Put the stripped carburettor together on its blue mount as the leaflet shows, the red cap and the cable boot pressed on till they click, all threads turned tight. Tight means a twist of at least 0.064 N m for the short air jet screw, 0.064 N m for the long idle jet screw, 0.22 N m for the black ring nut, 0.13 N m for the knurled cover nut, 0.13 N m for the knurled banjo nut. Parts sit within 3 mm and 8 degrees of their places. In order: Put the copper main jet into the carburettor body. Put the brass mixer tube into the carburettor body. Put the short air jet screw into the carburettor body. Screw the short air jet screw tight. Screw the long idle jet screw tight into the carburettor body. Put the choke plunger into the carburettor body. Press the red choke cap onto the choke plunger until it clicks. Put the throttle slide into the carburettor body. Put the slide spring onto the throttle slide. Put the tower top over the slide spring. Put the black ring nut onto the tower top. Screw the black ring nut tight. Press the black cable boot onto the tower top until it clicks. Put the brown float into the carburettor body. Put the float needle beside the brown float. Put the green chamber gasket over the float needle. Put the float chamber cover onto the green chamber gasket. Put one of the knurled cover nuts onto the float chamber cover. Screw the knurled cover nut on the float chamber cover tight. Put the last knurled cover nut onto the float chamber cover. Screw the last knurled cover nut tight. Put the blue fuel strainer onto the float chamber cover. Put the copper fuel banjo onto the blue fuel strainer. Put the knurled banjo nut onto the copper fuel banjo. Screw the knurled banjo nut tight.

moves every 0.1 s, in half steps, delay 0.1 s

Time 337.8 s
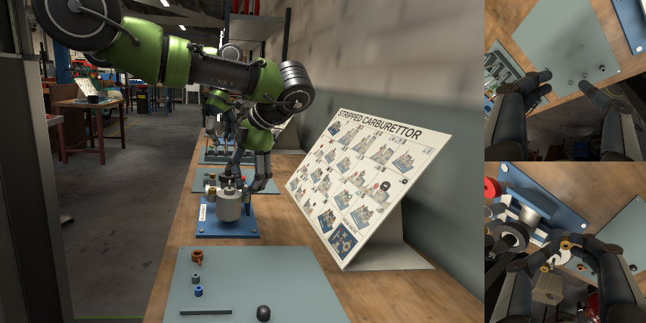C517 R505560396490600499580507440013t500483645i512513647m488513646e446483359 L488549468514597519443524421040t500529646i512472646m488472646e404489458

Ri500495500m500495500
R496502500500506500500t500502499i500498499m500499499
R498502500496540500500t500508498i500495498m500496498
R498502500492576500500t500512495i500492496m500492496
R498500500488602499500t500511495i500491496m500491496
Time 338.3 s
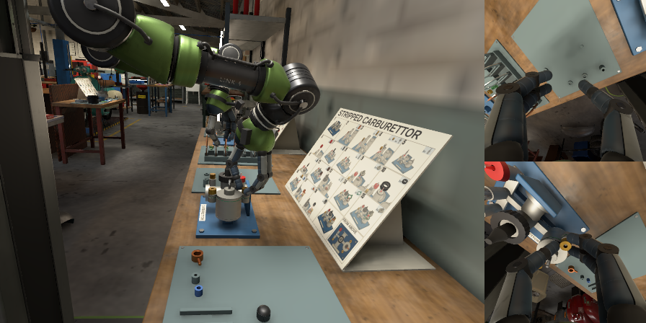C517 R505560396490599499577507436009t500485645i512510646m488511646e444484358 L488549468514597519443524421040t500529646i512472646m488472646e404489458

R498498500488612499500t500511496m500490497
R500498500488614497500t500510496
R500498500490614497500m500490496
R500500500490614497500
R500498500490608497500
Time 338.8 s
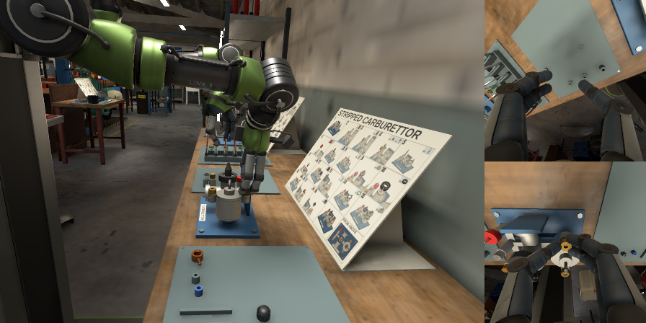C517 R505561396489599498501498400007t500486644i512509646m488510646e429488353 L487549468514597519443524421040t500529646i512472646m488472646e404489458

R500498500494574498500
Rt500507498i500494498m500492497
R500496500t500502499i500498499m500497499
R500496500500494498500t500499500i500501500m500501500
R498496500504460498500t500498500i500502500m500502500
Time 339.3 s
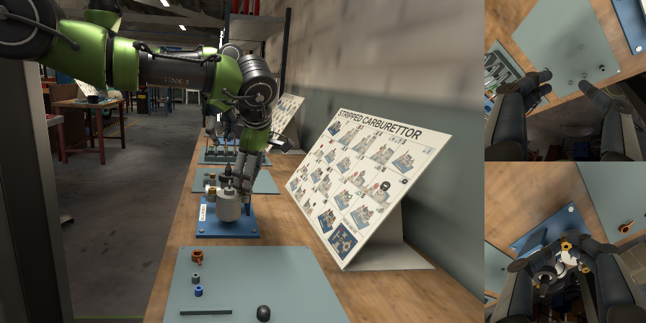C517 R505560396489599499461495408008t500485644i512510646m488512647e424489352 L487549468514597519443524421040t500529646i512472646m488472646e404489458

R498498500508424500500t500498500
R496498500510398501500
R498498500512390501500
R496498500512388501500
R496498500512388503500
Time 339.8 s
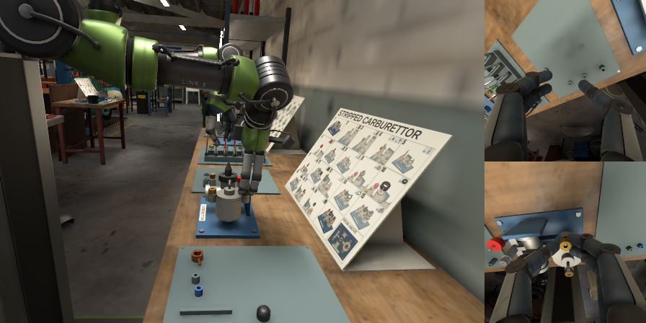C517 R505560396491600499524501403013t500483644i512512646m488513647e435487355 L488549468514597519443524421040t500529646i512472646m488472646e404489458

R496496500512388503500
R496496500512394503500t500501501i500501500m500496500
R496498500508428502500t500502501m500495500
R498500500502464502500t500503501m500495500
R498502500t500504500m500500499
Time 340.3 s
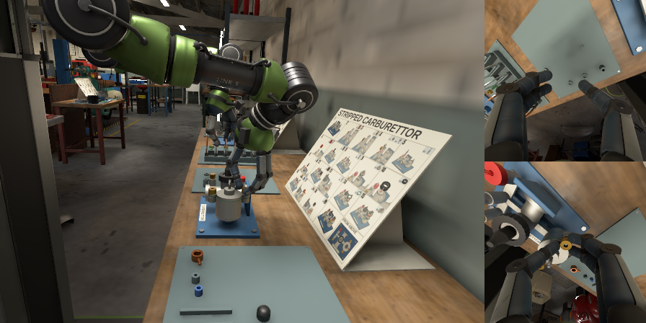C517 R505560396490599500584508446011t500484645i512513646m488511647e446483359 L488549468514597519443524421040t500529646i512472646m488472646e404489458

R498502500500504500500t500502500i500499500m500497499
R498500500496540500500t500506497i500495498m500493497
R500500500492578500500t500510495i500491497m500489496
R500500500490604499500t500511495i500491497m500489496
R500500500488612499500t500507497i500495498m500492497
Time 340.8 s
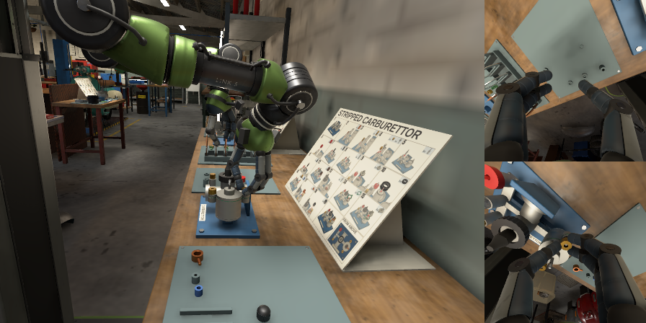C517 R505561396489599499565506425007t500486645i512511646m488509646e441485357 L487549468514597519443524421040t500529646i512472646m488472646e404489458

R500500500488612497500
R502500500488612497500i500496499
R502500500490612497500t500508497
R502498500490606497500t500509496i500495498
R502498500494572498500t500510496i500493497m500490496
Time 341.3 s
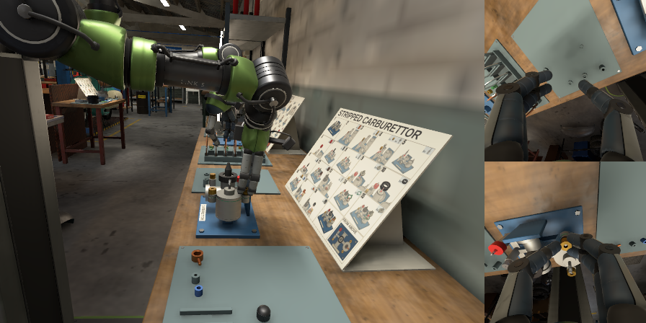C517 R505561396489599499483497402007t500486644i512511646m488509647e427488353 L487549468514597519443524421040t500529646i512472646m488472646e404489458

Rt500508497i500494498m500491496
R500498500500510498500t500506498i500496498m500492497
Rt500507498i500495498m500491496
Rt500508497i500493497m500490496
Rt500507498i500494498m500492497
